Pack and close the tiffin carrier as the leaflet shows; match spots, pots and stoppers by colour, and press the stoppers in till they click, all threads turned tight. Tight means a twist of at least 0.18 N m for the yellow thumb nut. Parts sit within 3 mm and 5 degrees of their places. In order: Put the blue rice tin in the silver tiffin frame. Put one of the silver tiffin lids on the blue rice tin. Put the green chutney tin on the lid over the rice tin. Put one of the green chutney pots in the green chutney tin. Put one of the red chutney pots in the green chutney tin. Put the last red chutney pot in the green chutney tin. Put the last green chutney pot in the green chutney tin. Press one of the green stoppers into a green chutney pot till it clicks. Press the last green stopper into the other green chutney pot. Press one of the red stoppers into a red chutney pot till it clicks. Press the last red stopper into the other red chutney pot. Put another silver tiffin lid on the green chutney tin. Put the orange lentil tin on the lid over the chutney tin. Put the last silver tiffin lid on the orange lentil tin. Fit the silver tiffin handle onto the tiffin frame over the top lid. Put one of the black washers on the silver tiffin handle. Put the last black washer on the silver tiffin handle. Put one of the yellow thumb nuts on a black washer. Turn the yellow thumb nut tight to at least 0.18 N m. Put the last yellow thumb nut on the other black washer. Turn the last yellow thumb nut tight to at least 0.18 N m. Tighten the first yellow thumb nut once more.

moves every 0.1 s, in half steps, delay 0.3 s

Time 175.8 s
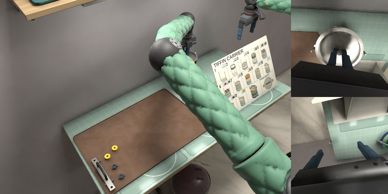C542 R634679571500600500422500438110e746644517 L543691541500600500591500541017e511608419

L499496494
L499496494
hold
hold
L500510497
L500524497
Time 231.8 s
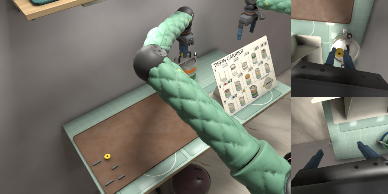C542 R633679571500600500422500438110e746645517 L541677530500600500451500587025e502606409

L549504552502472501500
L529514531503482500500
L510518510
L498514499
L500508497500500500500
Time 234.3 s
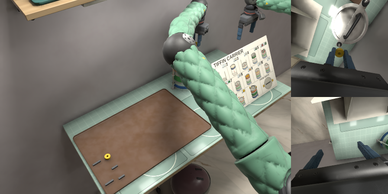C542 R633679571500600500422500438110e746644517 L559677551500600500423500564025e523609428

L500522497
L501514496
L501506496
hold
hold
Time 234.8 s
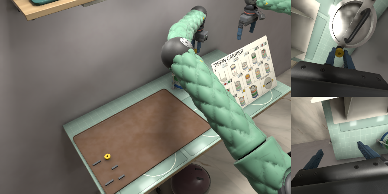C542 R633679571500600500422500438110e746644517 L559688551500600500423500564025e522614429

L500504497
L500510497500506500500
L500506497500546500500
L500498497500588500500
L500498497500606500500e501540516
L500498497500610500500
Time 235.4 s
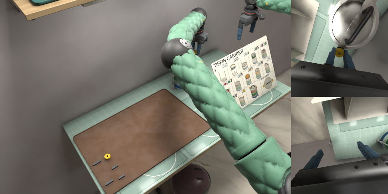C542 R633679571500600500422500438110e746644517 L559690551500600500424500564025e521615430

L500498497502608501500
L501498496500608500500
L501498496500608500500
L502498497500610500500
L502498497500612500500
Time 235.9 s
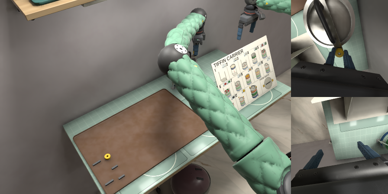C542 R633679571500600500422500438110e746644517 L559691551500600500499500600025e518621430

L502498497500612500500
L501498496500610500500
L501498496500610500500e509530514
L502498494500610500500
L502498494500610500500
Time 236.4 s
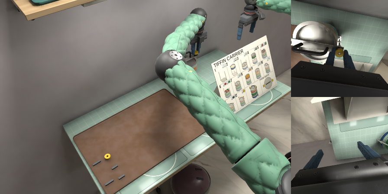C542 R633679571500600500422500438110e746644517 L559691552500600500591500542025e516628431

L501498496500612500500
L501498496500610500500
L499498494500608500500
L499498494500610500500
L499498494500608500500
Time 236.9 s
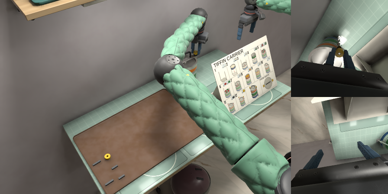C542 R633679571500600500422500438110e746644517 L560691551500600500581500442025e514633432

L499498494500610500500
L499498494500610500500e513520512
L499498494500610500500
L498498496500610500500
L498498496500608500500
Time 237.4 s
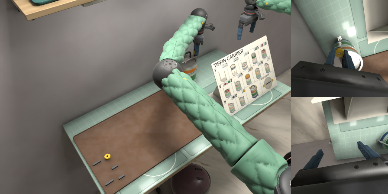C542 R633679571500600500422500438110e746644517 L560691551500600500491500400025e513638432

L498498496502610501500
L498498496502612501500
L498498496500610500500
L498498496500576500500
L498498496502532501500
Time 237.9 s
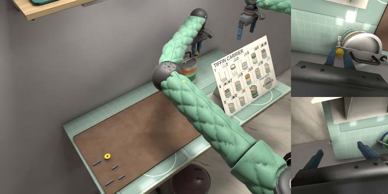C542 R633679571500600500422500438110e746644517 L560691551500600500410500457025e512641432

L500498497500506500500
hold
L500498497502500501510
hold
hold
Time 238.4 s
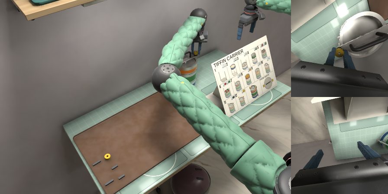C542 R633679571500600500422500438110e746644517 L560691551500600500401500512025e512643432

hold
L501496496500498500500
L501496496500468500500
L500496497501426498500
L500496497501400498500e518496513
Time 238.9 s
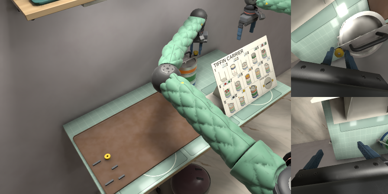C542 R633679571500600500422500438110e746645517 L559691551500600500401500512035e512643432

L500496497500394500500
L500494497500394500500
L500496497501396498500
L500496497501392498500
L501496496500394500500
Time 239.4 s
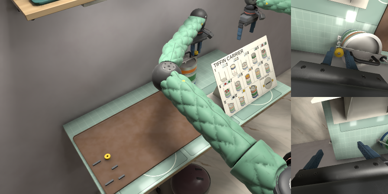C542 R633679571500600500422500438110e746644517 L560691551500600500420500440035e512640432

L501496496500396500500
L500496497500394500500
L500496497501394498500e517494510
L501496496501392498500
L500496497500390500500
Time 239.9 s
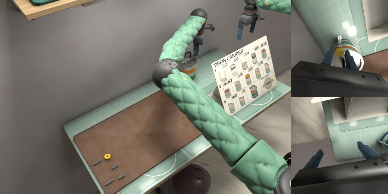C542 R633679571500600500422500438110e746644517 L560691551500600500499500400035e513637432

L500498497500390500500
L500496497500388500500
L500494497500390500500
L501496496501390498500
L501498496501388498500
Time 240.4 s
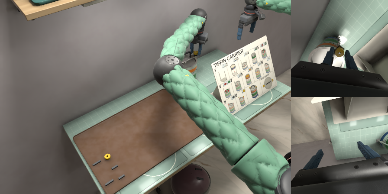C542 R633679571500600500422500438110e746644517 L560691551500600500591500458035e514633431

L498496496500390500500e525490513
L500496497500388500500
L501494498500388500500
L500496497500390500500
L500496497500390500500
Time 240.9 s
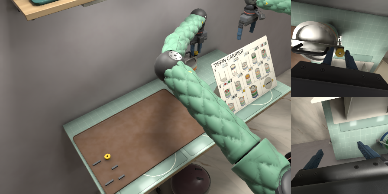C542 R633679571500600500422500438110e746644517 L560691551500600500582500557035e515628431

L500496497500388500500
L500496497500390500500
L501496496500390500500
L501496496500404500465
L500496497500446500500
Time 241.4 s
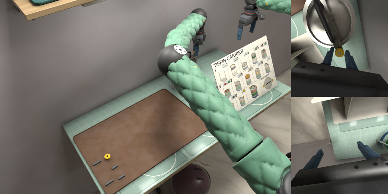C542 R633679571500600500422500438110e746645517 L560691551500600500490500599035e518622430

hold
hold
hold
hold
L498498496501514498500
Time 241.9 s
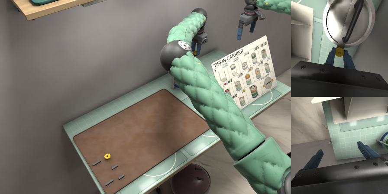C542 R633679571500600500422500438110e746645517 L560691551500600500439500579025e521617430

L500498497501556498500e506528516
L500498497500596500500
L500498497500612500500
L500498497500612500500
L498498496502612501500
L498498496502612501500
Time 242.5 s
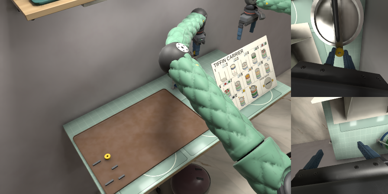C542 R633679571500600500422500438110e746644517 L560691551500600500484500599025e519619430

L498498496500608500500
L500498497500608500500
L500498497502606501500
L500498497500606500500
L498498496500608500500e511528515
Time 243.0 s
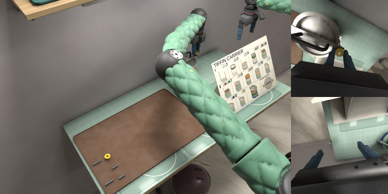C542 R633679571500600500422500438110e746644517 L560691551500600500577500563025e516627431

L498498496502610501500
L498498496502608501500
L500498497500606500500
L500498497502608501500
L500498497502608501500
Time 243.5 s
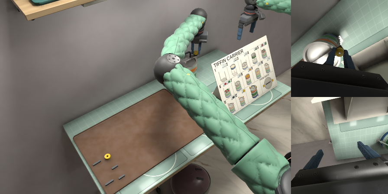C542 R633679571500600500422500438110e746644517 L560691551500600500597500476025e514631431

L498498496500610500500
L500498497500606500500
L500498497502604501500
L500498497502608501500
L500498497500608500500e515520513
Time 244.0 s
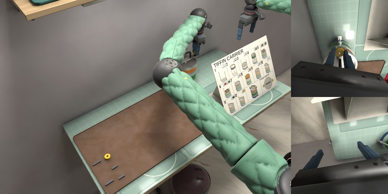C542 R633679571500600500422500438110e746644517 L560691551500600500521500402025e513637432

L500498497500606500500
L500498497502606501500
L500498497502608501500
L498498496500608500500
L498498496500606500500
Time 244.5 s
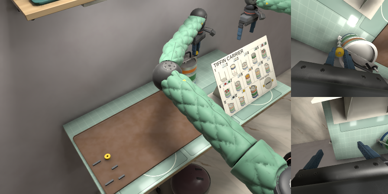C542 R633679571500600500422500438110e746644517 L560691551500600500428500431025e513640432

L501498496500598500500
L501498496500558500500
hold
hold
L500498497500500500510
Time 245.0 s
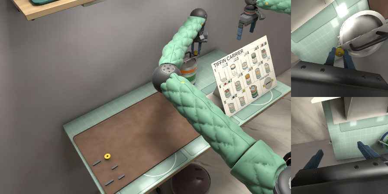C542 R633679571500600500422500438110e746644517 L560691551500600500402500518025e512643432

hold
hold
hold
L501496496
L501496496500472500500
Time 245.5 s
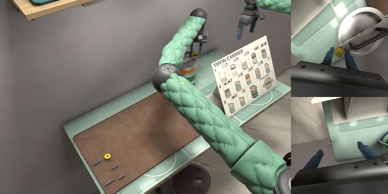C542 R633679571500600500422500438110e746644517 L560691551500600500402500522035e512643433

L501496496500428500500
L501496496500402500500e517496510
L500496497501396498500
L500496497503396500500
L500496497500394500500
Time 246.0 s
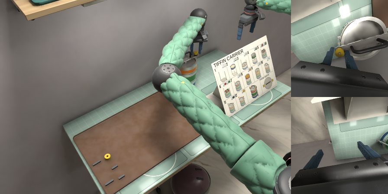C542 R633679571500600500422500438110e746644517 L560691551500600500401500486035e512643433

L500496497500396500500
L500496497500396500500
L501496496501396498500
L501496496501394498500
L500498497500396500500e521496512
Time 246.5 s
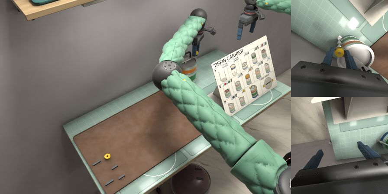C542 R633679571500600500422500438110e746644517 L560691551500600500459500409035e513639432

L500496497500392500500
L501494496500390500500
L500496497500390500500
L500498497501390498500
L498498496501388498500
